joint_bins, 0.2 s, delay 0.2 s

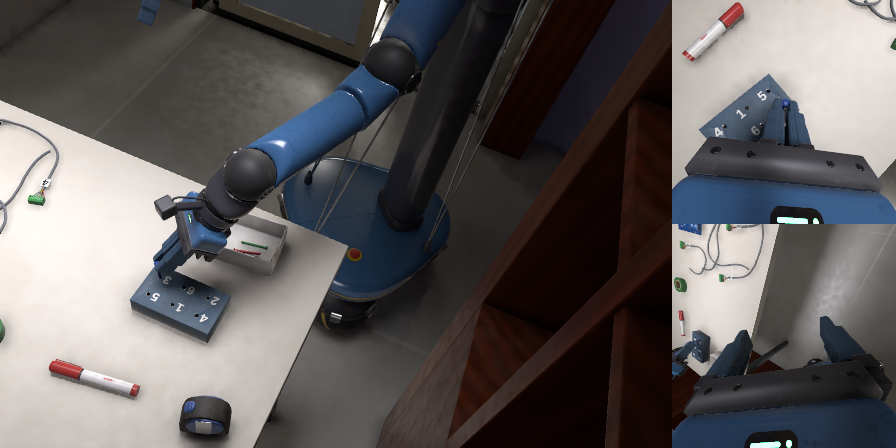R joints -17 20 96 9 -87 -151, 612 -19 201, 41 28 -87, -10 -93 -35, 94. L joints 31 25 63 19 -57 146, 641 483 75, 58 3 -81, 5 -100 -1, 8. Torso joints 754. Camera 654 1027 884, -30 -55 -78, -95 28 17

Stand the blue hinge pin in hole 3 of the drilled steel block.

128 128 128 128 128 128 255 128 128 128 128 128 128 15 128
